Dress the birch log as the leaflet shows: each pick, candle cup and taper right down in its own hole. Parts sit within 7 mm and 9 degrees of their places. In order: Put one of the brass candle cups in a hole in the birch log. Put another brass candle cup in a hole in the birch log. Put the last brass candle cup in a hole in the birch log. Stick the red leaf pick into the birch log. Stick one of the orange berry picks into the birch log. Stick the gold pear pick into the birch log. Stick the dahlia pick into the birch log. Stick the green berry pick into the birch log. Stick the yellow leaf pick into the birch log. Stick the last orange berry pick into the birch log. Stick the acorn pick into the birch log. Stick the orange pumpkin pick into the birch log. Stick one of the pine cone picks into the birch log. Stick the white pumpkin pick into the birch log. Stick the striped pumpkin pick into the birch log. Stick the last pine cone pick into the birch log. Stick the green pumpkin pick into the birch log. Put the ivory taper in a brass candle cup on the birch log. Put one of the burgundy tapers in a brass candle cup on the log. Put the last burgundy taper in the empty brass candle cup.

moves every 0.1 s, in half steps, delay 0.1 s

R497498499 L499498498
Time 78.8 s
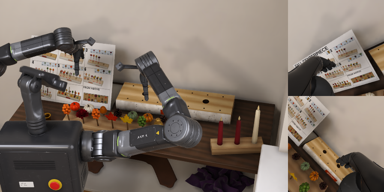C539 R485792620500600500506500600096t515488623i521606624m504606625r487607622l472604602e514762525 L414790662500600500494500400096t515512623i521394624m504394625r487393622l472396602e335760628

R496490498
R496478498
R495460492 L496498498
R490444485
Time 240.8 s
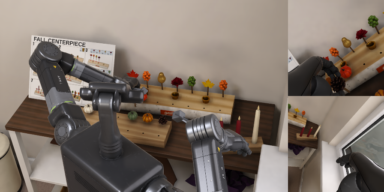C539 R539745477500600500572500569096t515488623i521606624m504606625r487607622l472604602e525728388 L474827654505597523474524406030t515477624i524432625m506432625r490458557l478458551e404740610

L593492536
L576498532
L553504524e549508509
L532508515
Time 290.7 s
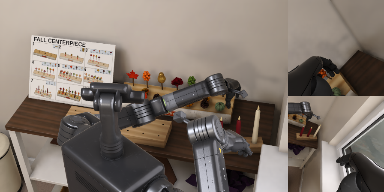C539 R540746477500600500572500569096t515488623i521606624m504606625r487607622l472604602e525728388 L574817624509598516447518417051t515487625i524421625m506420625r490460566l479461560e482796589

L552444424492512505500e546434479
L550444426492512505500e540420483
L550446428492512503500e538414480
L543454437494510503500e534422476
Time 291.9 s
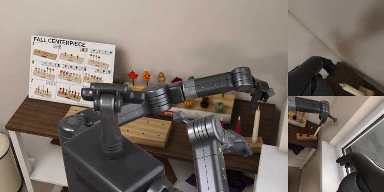C539 R539746477500600500572500569096t515488623i521606624m504606625r487607622l472604602e525728388 L591800598505600506436508424051t515487625i524421625m506420625r490460566l479461560e494772580

L498506502t500495500i500505500m500505500
L500520502e498502502
L500532502t500495500i500505500m500505500e496502504
L500532502t500495500i500505500m500505500e496502504
L498530502t500495500i500505500m500504500e496506504
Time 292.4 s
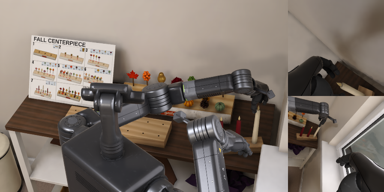C539 R539746477500600500572500569096t515488623i521606624m504606625r487607622l472604602e525728388 L591805598505600506436508424039t515481625i524427625m506426625r490460566l479461560e494772581

L498528502t500496500i500505500m500505500e496506504
L498524502t500495500i500505500m500504500e498504502
L498520500t500495500i500505500m500504500e498502502
L498516500t500495500i500505500m500504500e498500502
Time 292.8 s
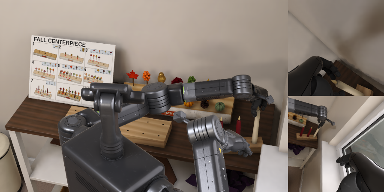C539 R539746477500600500572500569096t515488623i521606624m504606625r487607622l472604602e525728388 L591810598505600506436508424028t515475625i524433625m506432625r490460566l479461560e493773582

L498512500t500495500i500505500m500504500e500498502
L498506502t500495500i500505500m500504500e498494502
Lt500495500i500505500m500504500e500492500
Lt500495500i500506500m500504500
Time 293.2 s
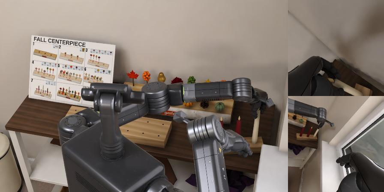C539 R540746477500600500572500569096t515488623i521606624m504606625r487607622l472604602e525728388 L591812598505600506436508424016t515469625i524439626m506437625r490460566l479461560e493773582

Lt500495500i500506500m500505500
Lt500494499i500506499m500505500
Lt500499499i500500499m500502500
Lt500492498i499504499m500501499r500500499l500500499
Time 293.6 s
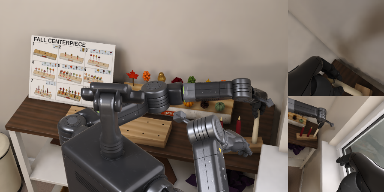C539 R539746477500600500572500569096t515488623i521606624m504606625r487607622l472604602e525728388 L591812598505600506436508424011t515468625i524443626m506440626r490460566l479461560e493772582

Lt501487496i498506498m500503498r500500497l501500497
Lt501485496i498508498m500505498e502492500
Lt501489497i499506498m500505498r500500497l501499497
L498492502r500500497l501500497
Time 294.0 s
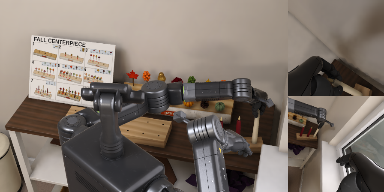C539 R539746477500600500572500569096t515488623i521606624m504606625r487607622l472604602e525728388 L591812598505600506435508424009t515465625i524443626m506440625r490460563l479461557e493771582

L498480502r500500497e502482500
L498462502i498506498r500500497l500500498e500466500
L494444505t502488496m500506497r500500497l500500498e496458502
L478436519l500500498
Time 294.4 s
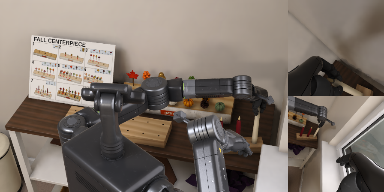C539 R540746477500600500572500569096t515488623i521606624m504606625r487607622l472604602e525728388 L591804599506600506436508424009t515466625i524443626m506440625r491460559l479461553e493766583

L450440542r500499498l500499498
L425452565i499507497
L410462578t502487496
L406470581t502485495i498508497m499507497r499499499l500499499
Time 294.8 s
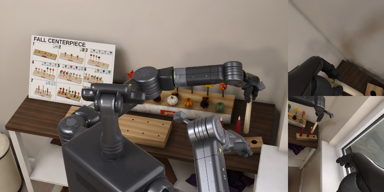C539 R539746477500600500572500569096t515488623i521606624m504606625r487607622l472604602e524728388 L579796609506600507436509424009t515466624i524444625m507440625r491459557l479460552e482763595

L408472581
L410472578r499499499l500499499
L408470581r500498499
L408470579
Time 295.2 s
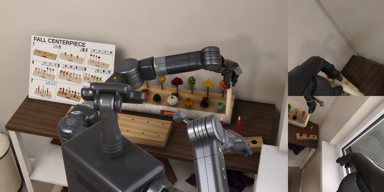C539 R540746477500600500572500569096t515488623i521606624m504606625r487607622l472604602e525729388 L562791624506600507436509424009t515465624i524444626m506440625r490458556l478458551e466763607

L406472581e414492538
L408472581e417490531
L407472583e422492527
L408472579e422496521
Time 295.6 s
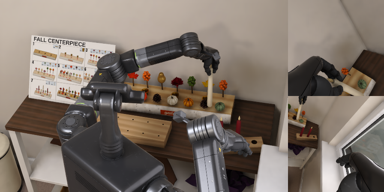C539 R539746477500600500572500569096t515488623i521606624m504606625r487607622l472604602e525729388 L543785642506600506436508424009t515465624i524444626m506440625r490457556l478458551e450762614

L408470579
L408472581
L409482583
L412496578
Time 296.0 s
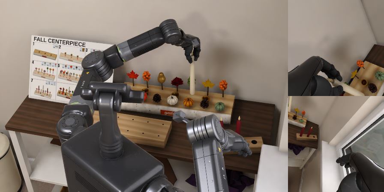C539 R539746477500600500572500569096t515488623i521606624m504606625r487607622l472604602e525728387 L526781658506600506435508424009t515465624i524444626m506440625r490457556l478458551e437762617

L417518572
L434538558
L458552537e460520502
L480550520
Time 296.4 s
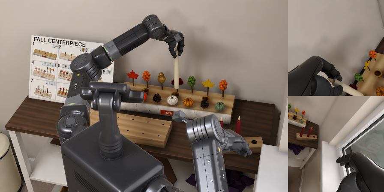C539 R539745477500600500572500569096t515488623i521606624m504606625r487607622l472604602e525728387 L515787667506600506436508424009t515465624i524444626m506440625r490457556l478458551e427765618

L493538507
L500520500
L500508500
hold
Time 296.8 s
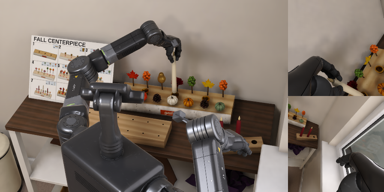C539 R539745477500600500572500569096t515488623i521606624m504606625r487607622l472604602e525729388 L514793668505600506435508424009t515465624i524444626m506440625r490457556l478458551e425767618

hold
Lt501486495
hold
hold
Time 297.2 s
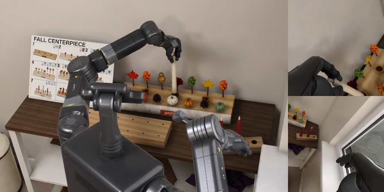C539 R539746477500600500572500569096t515488623i521606624m504606625r487607622l472604602e525729388 L514793668505600506436508424008t515465624i524444626m506440625r490457556l478458551e425767618

L502498498
L504498498
hold
hold
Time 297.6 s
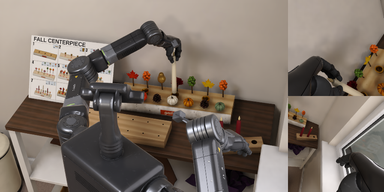C539 R539746477500600500572500569096t515488623i521606624m504606625r487607622l472604602e525729388 L514793668505600506436508424008t515465624i524444626m506440625r490457556l478458551e425767618

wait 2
L502502498
L504506498
L504510498
L504510500
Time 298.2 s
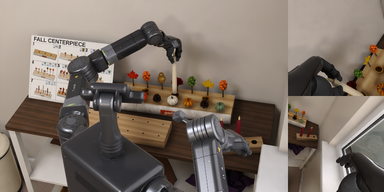C539 R539745477500600500572500569096t515488623i521606624m504606625r487607622l472604602e525729388 L514793668506600506436508424008t515465624i524444626m506440625r490457556l478458551e425768618

L502510500
L500510500
L500510500
L500510500
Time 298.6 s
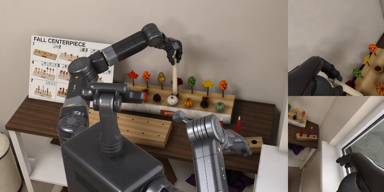C539 R539746477500600500572500569096t515488623i521606624m504606625r487607622l472604602e525729388 L515796668505600506436508424008t515465624i524444626m506440625r490457556l478458551e425769618

L500510500
L498510500
L498510502
L498510502
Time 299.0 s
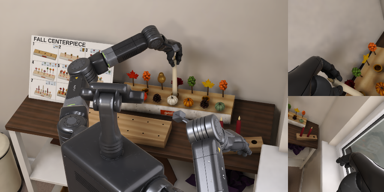C539 R539746477500600500572500569096t515488623i521606624m504606625r487607622l472604602e525729388 L514798668505600506436508424008t515465624i524444626m506440625r490457556l478458551e424770618

L500510502
L500510500
L500510500
L500510500
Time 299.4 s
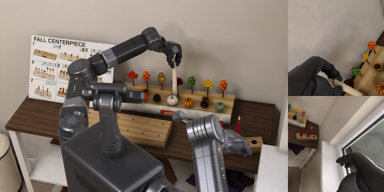C539 R539746477500600500572500569096t515488623i521606624m504606625r487607622l472604602e525729388 L514800668505600506436508424008t515465624i524444626m506440625r490457556l478458551e424771618

L500510500
L500510500
L500510500
L502510500
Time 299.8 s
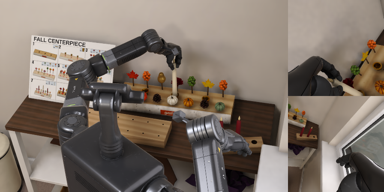C539 R539745477500600500572500569096t515488623i521606624m504606625r487607622l472604602e525729388 L514803668506600506436508424008t515465624i524444626m506440625r490457556l478458551e424772618

hold
hold
hold
Lt500490497i499506498m500505498
Lt500497499i500502499m500502499
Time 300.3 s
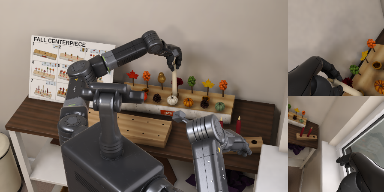C539 R539746477500600500572500569096t515488623i521606624m504606625r487607622l472604602e525729388 L514803668506600506436508424009t515465624i524444626m506440625r490457556l478458551e424772618

Lt500501500i500499500m500499500
Lt500501500i500498500
L500500500t500501500i499498500m500498500
Lt500502500i500498500m500497500
Lt500506500i500493500m500494500r500501501l500501501
